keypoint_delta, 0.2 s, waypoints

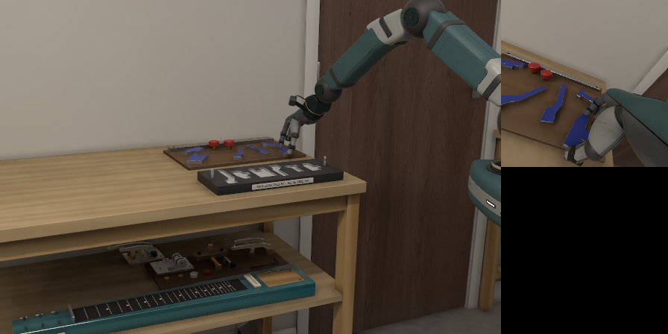R 105 429 1801, -33 94 -8, -25 0 97, 45, tips 15 5 124, 15 87 125, 6 44 70. Base. Camera 454, 0 26 97, 100 -1 0

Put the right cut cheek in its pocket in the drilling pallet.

R500468494498500518506500486t501518499i501482499m500500493 B500500500
